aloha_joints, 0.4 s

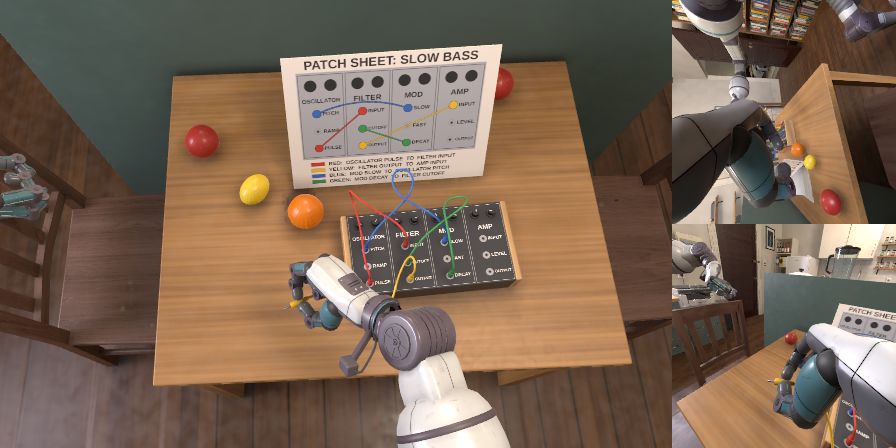R joints -1 78 31 123 118 -50 -12, 533 -331 201, -13 50 -86, 82 54 19, 0, tips 26 44 133, 27 68 136, 9 56 78. L joints 102 68 -68 118 127 -51 -113, 647 152 250, 58 -50 -64, 65 76 0, 12, tips 24 -35 133, 26 -81 135, 9 -55 93. Torso joints 369. Base. Camera 332 -433 1154, 34 7 -94, 19 -98 0
[1.784, 1.194, -1.194, 2.062, 2.211, -0.893, -1.975, 0.10, 0.024, -0.035, 0.133, 0.026, -0.081, 0.135, 0.009, -0.055, 0.093, -0.009, 1.370, 0.534, 2.145, 2.063, -0.880, -0.210, 0.00, 0.026, 0.044, 0.133, 0.027, 0.068, 0.136, 0.009, 0.056, 0.078, 0.369, 0.000, 0.000, 0.000]

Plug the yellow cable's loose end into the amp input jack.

[1.786, 1.194, -1.194, 2.063, 2.208, -0.893, -1.971, 0.10, 0.024, -0.035, 0.133, 0.026, -0.081, 0.135, 0.009, -0.055, 0.093, 0.083, 1.344, 0.667, 2.058, 2.138, -1.081, -0.457, 0.00, 0.029, 0.066, 0.120, 0.032, 0.047, 0.121, 0.009, 0.056, 0.078, 0.369, 0.000, 0.000, 0.000]
